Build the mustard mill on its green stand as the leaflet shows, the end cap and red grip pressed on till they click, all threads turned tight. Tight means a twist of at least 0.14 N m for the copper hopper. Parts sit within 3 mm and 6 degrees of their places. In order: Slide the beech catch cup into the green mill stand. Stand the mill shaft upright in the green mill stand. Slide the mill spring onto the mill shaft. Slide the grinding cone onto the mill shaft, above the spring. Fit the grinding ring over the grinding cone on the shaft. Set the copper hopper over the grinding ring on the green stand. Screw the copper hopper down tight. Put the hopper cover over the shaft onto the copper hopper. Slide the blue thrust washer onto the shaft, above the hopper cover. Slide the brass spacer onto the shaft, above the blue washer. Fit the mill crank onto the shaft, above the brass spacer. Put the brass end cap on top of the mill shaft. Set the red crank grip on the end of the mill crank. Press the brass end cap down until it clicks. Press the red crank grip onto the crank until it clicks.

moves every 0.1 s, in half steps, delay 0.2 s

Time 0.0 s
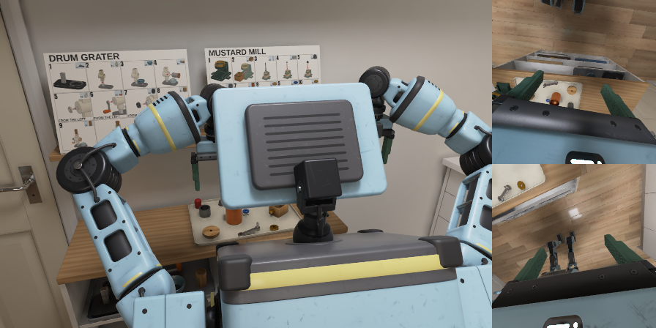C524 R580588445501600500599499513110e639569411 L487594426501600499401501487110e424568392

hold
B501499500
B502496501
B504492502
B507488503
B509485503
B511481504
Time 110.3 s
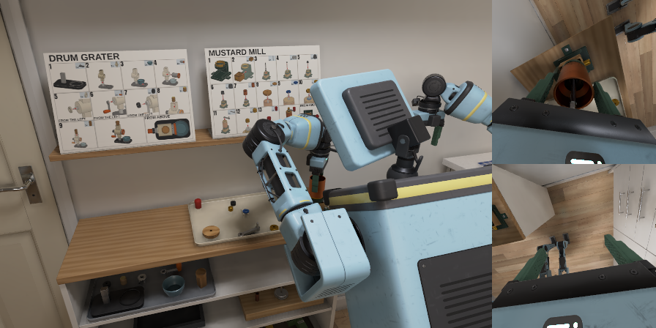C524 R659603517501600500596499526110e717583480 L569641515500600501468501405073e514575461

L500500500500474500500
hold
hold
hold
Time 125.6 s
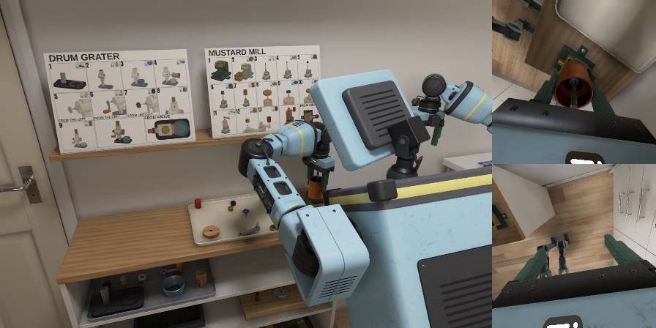C524 R659603517501600500596499526110e717583480 L569643515501600500455501589059e509591466

L503500500502606501500e500510503
L503500500502606501500
L503500500502606501500
L503500500502598501500e502510504
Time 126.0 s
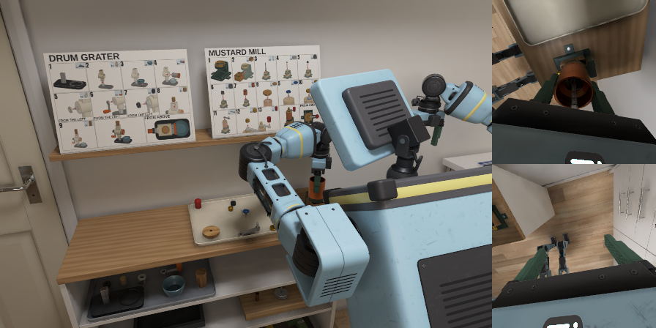C524 R659603517501600500596499526110e717583480 L569643515501600499533500594059e508594467

L503500500502582501500
L503500500502560501500
L504502498500532500504
hold
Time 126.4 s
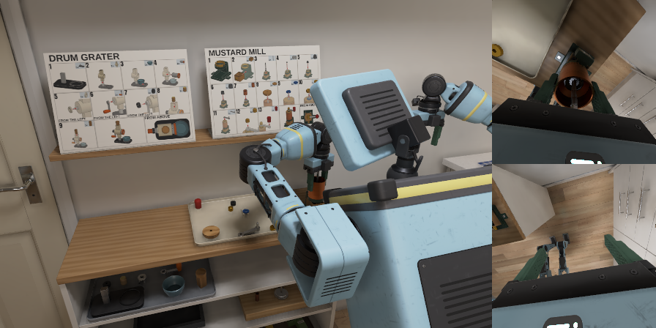C524 R659603517501600500596499526110e717583480 L569643515500600500586500551060e508596467

L503500500500502500504
hold
hold
hold
hold
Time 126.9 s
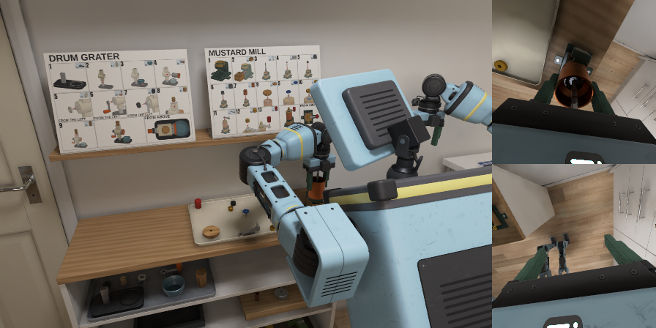C524 R659603517501600500596499526110e717583480 L569643515500600500592500539059e508597468

L502500501500508500500
L502500501500512500500
L502500501500510500500
hold
hold
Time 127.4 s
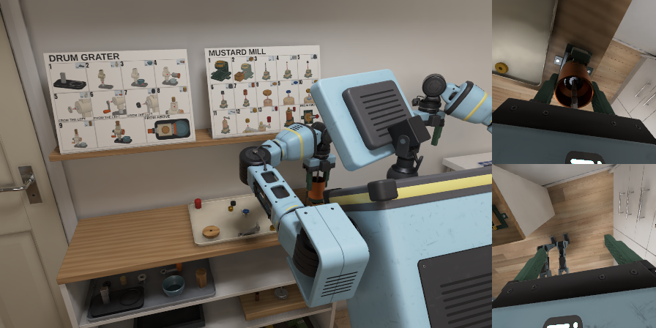C524 R659603517501600500596499526110e717583480 L569643515500600500593499536059e508597468

L502500501500506500514
hold
L500502500
hold
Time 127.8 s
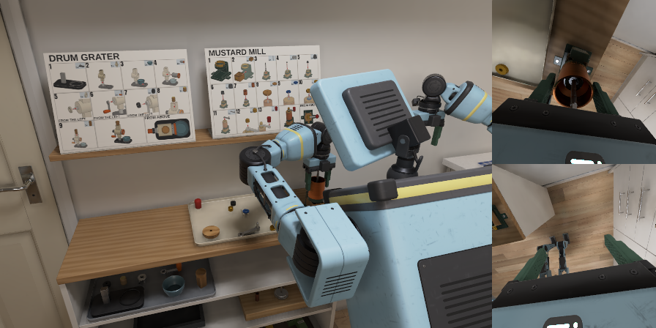C524 R659603517501600500596499526110e717583480 L569643515501600500594499534073e508597468

hold
hold
hold
L507496480e492492494
L514494463e489488491
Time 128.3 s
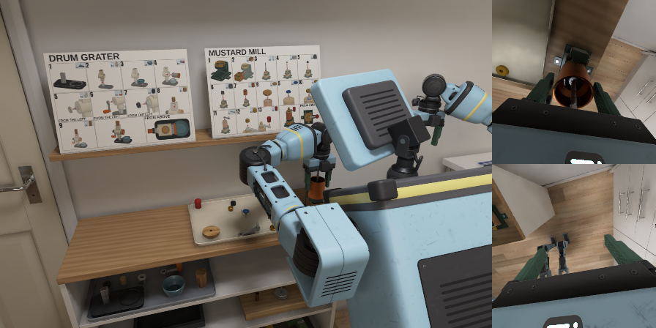C524 R659603517501600500596499526110e717583480 L569643515500600500594499533073e508598468

L516494452e489488491
L512498449
L484502448
L449508448
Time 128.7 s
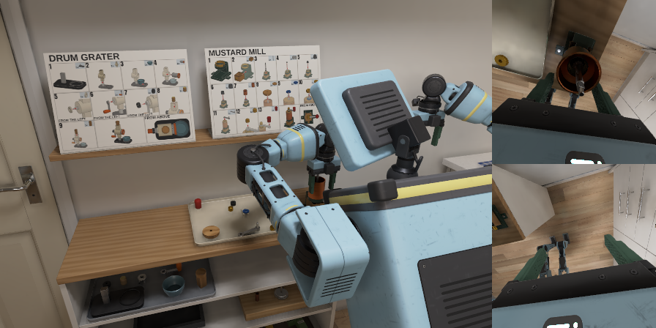C524 R659603517501600500596499526110e717583480 L572642506500600501594500533073e507596466

L419516448500500500500
L400520449504500501500e409512435
L391522452506500502500e407510421
L387520457508500503500
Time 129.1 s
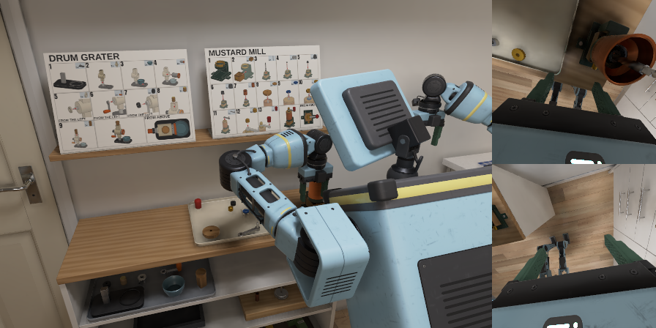C524 R659603517501600500596499526110e717583480 L559644495500600502594499533073e494597459

L388520462509502504500
L386520468509502504500
L385520473511502506500
L384518477512504507500e445520390
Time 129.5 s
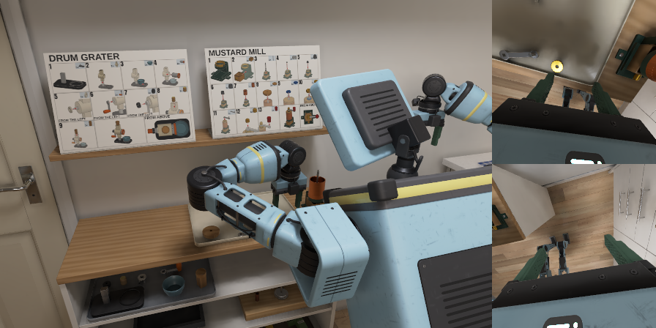C524 R659603517501600500596499526110e717583480 L534649486498600509595499532073e474601440

L383516486514504505500
L381516495518504506500
L380522496528504509500
L382522493534504511500
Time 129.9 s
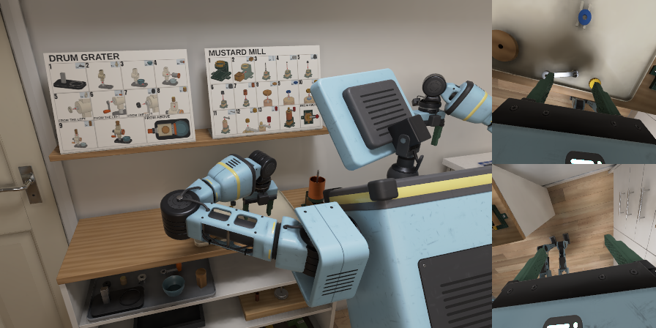C524 R659603517501600500596499526110e717582480 L508653482495598519596499530073e461607417

L385522485531504511500
L393520479528504509500
L415516480518502506500
L441512485510500503500
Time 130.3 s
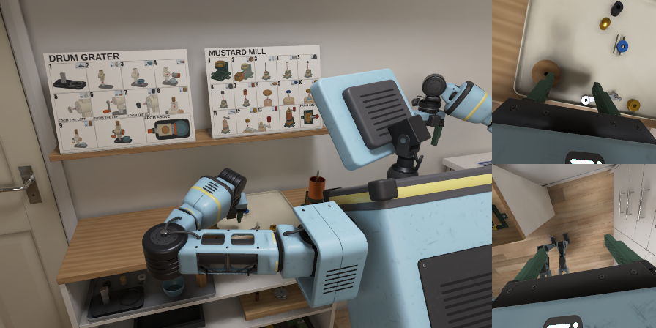C524 R659603517501600500596499526110e717583480 L482658480489590542597499526073e457613390

L470506493
hold
L500500500
hold
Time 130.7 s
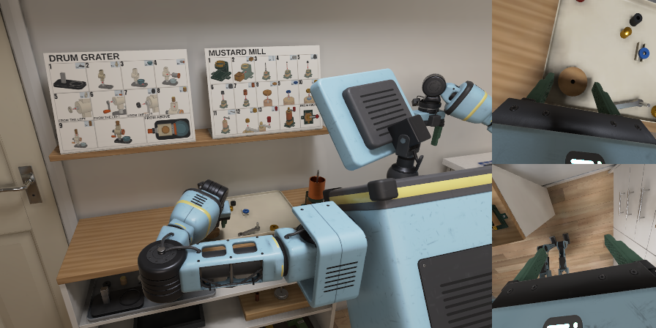C524 R659603517501600500596499526110e717583480 L471660478488587549597499525073e459615376

hold
L499510504
L497520508499500502500
L497524508
L498522506
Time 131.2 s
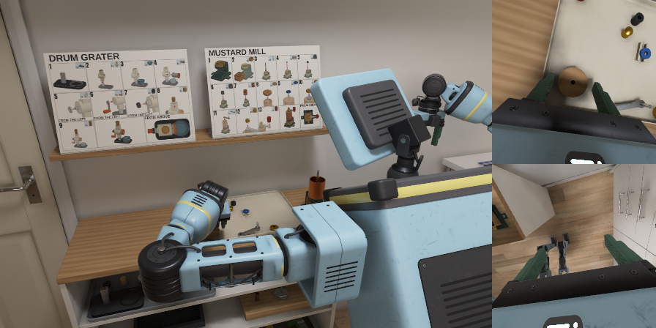C524 R659603517501600500596499526110e717583480 L471662478488587548597499526073e459615376

L499514502
hold
hold
hold
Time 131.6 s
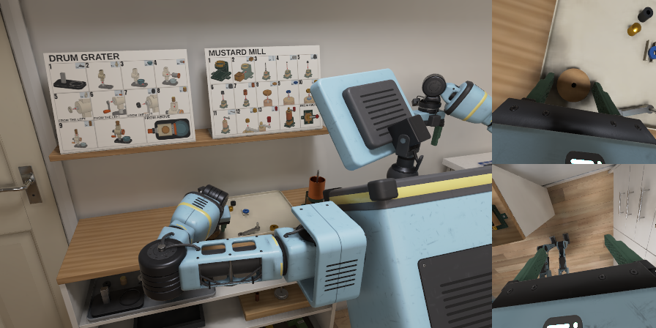C524 R659603517501600500596499526110e717583480 L470665479487587548597500526073e459615378

L499500502502500501481
hold
L500500500
hold
hold
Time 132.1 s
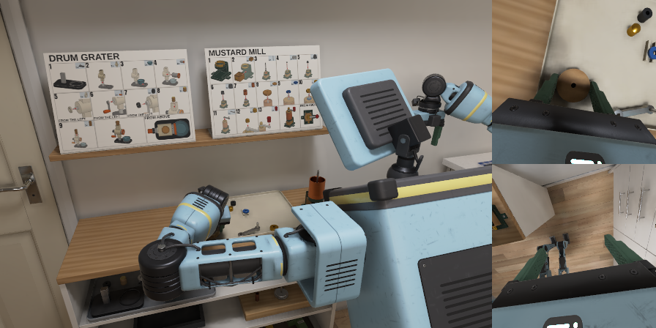C524 R659603517501600500596499526110e717583480 L470665479487586549597500526059e459615378

L500500500500500500494
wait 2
L502488501
L508476503
L529472512
L553472520
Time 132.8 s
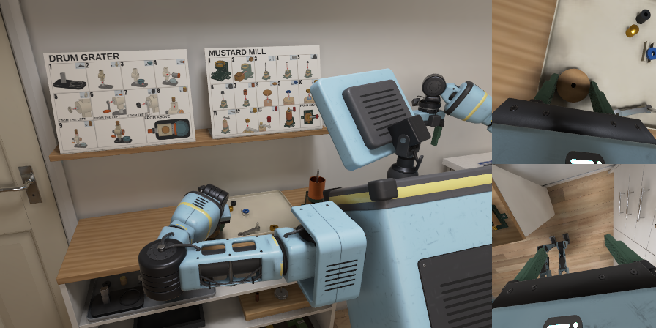C524 R659603517501600500596499526110e717583480 L471664480487586549597500526058e459615378

L575466530
L591458532e492486580
L600452531e498478589
L599450528e504474594
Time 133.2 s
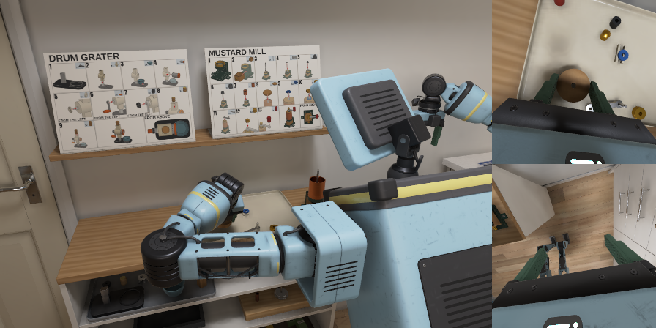C524 R659603517501600500596499526110e717582480 L484656484487586548597500526058e458614386

Re498500499 L598452527e512470597
L599450525e521464601
L599448522e528460599
L600448521
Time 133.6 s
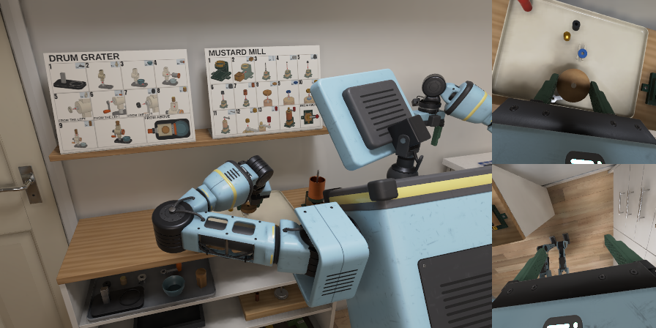C524 R659603517501600500596499526110e717582480 L506646490487587548597501526058e459609406

L600450521
L600448521
L600450521e563448586
L600450521e570448579
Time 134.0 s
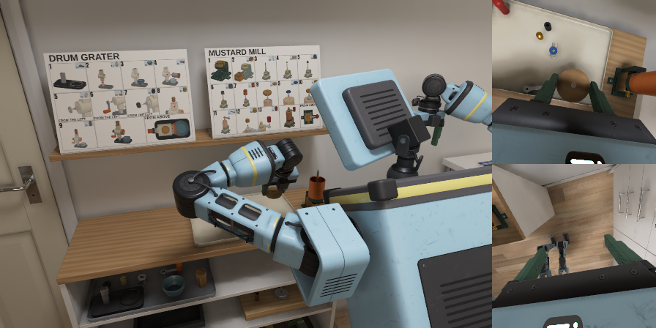C524 R659603517501600500596499526110e717582480 L528634495487587548597501526058e467600429

L601454522e577452574
L603458523e583458569
L602464528501500498500e588464562
L599472532e590468554
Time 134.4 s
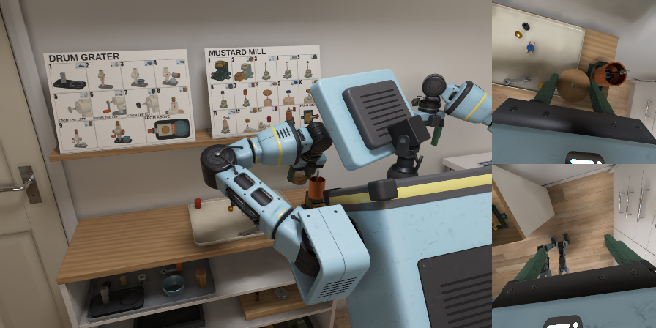C524 R659603517501600500596499526110e717582480 L551623499487587548597501526058e483588447

L575484530
L547494524
L522500514
hold
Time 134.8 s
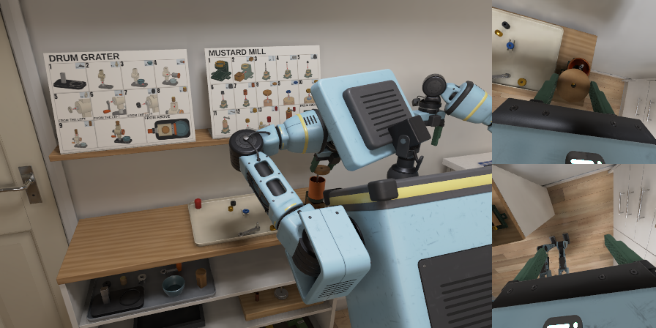C524 R659603517501600500596499526110e717582480 L570618505487587548597501526058e502582458

hold
hold
L500500500
hold
hold
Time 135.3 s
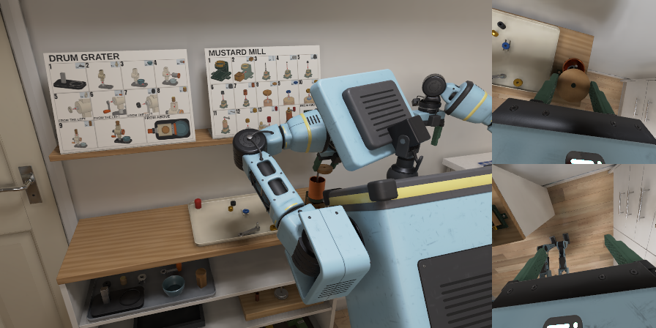C524 R659603517501600500596499526110e717582480 L571619506487587548597500526058e504582460

L495502516
L490504536
L489508544498500499500
L490510543
L492518527
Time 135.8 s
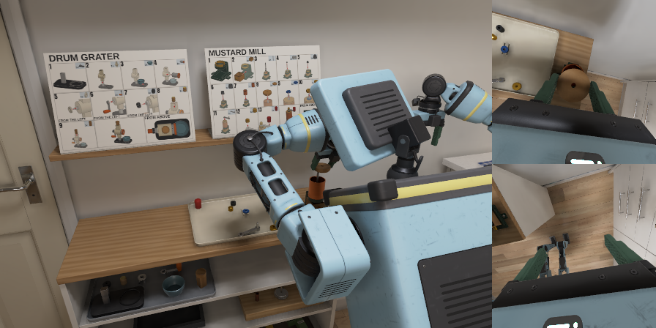C524 R659603517501600500596499526110e717582480 L570619512487587548597500526058e505583461

L497526510
L499528502
L500530500
L500530500e496510502
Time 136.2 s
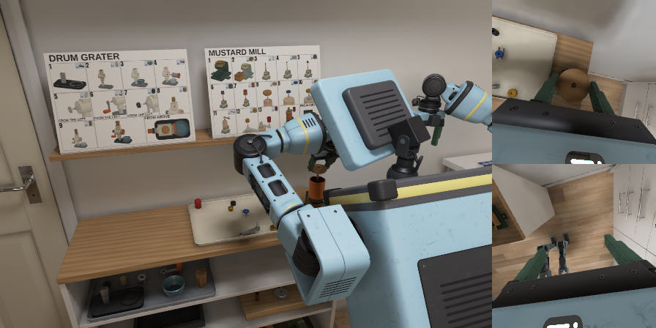C524 R659603517501600500596499526110e717582480 L569624516488587548597500526058e504586462

L500528500e499506502
L500526500
L500526500
L500516500
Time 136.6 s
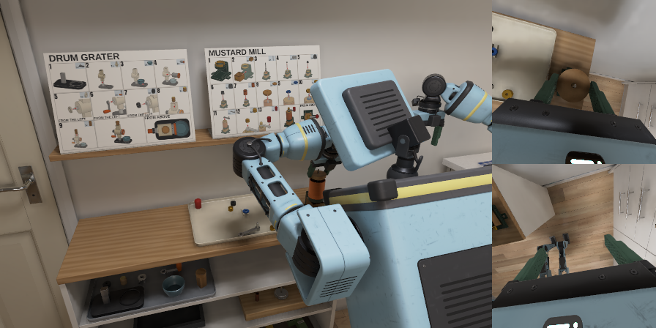C524 R659603517501600500596499526110e717582480 L569630516487587548597500526058e504588463

hold
hold
L501504498500502500510
hold
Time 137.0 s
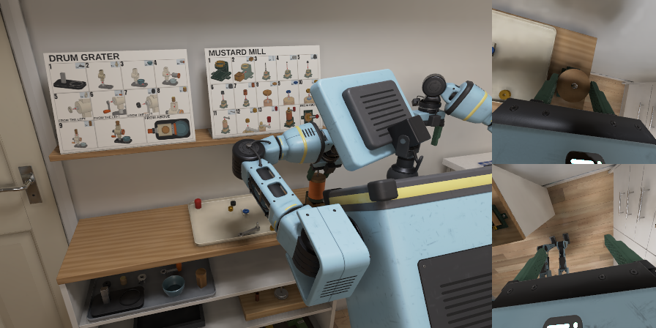C524 R659603517501600500596499526110e717582480 L569632516488587548597500526058e503590463

hold
hold
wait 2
L503486490
L505474476
